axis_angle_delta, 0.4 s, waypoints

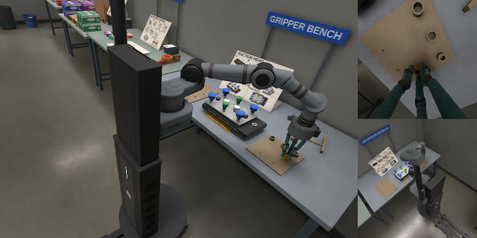R 494 -411 44, 0 0 -100, 99 16 0, 21. Base. Camera -408 -629 748, 53 61 -59, 79 -60 8

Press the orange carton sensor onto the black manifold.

position: 0.1 0.4 1.2; rotation: 0.00 -0.01 -1.00 1.0; gripper: 1.3
base: 0.0 0.0 0.0
